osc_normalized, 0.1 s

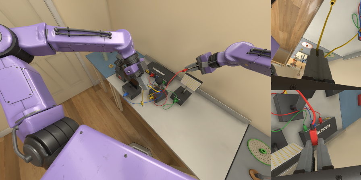R 640 -102 330, 29 57 -77, 40 66 64, 11. L 385 85 362, -23 -60 -76, 97 -17 -16, 3. Base. Camera 118 28 710, 54 22 -81, 38 -92 0

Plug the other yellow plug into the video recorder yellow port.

[0.000, 0.000, 0.000, 0.000, 0.000, 0.000, 0.99, 0.000, 0.000, 0.000, 0.000, 0.000, 0.000, 1.00, 0.000, 0.000, 0.000]
